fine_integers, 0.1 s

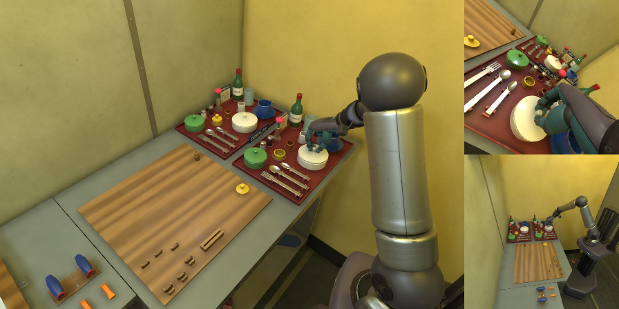R 294 -443 67, 3 0 -100, 96 -29 3, 5, tips 15 36 124, 23 57 126, 6 55 125, -10 43 56, -22 42 51. Base. Camera 256 357 707, 29 -69 -67, -92 -40 1
29423,-44252,6731,25145,18562,445,530,1484,3605,12386,2349,5732,12552,630,5538,12502,-980,4253,5595,-2212,4202,5070,0,0,0

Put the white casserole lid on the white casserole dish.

29460,-44230,6338,25148,18564,457,0,1607,4772,11953,2187,4947,12264,620,5204,12367,-996,4195,5660,-2180,4205,5058,1,0,0
